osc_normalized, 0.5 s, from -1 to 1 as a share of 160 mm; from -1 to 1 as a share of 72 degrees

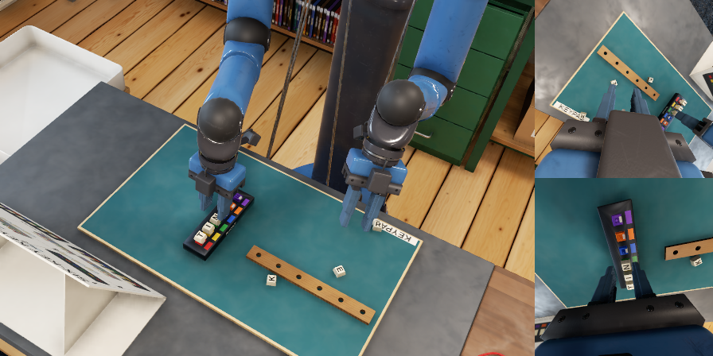R 526 -28 78, 7 -1 -100, 3 100 0, 30. L 468 232 165, 45 3 -89, 46 -87 21, 30. Base. Camera 1120 386 1015, -58 -30 -76, -52 85 6

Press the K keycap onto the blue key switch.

[-0.199, -0.613, 0.266, 0.117, -0.302, -0.141, 0.35, 0.463, -0.454, -0.310, -0.019, 0.221, -0.070, 0.46, 0.000, 0.000, 0.000]
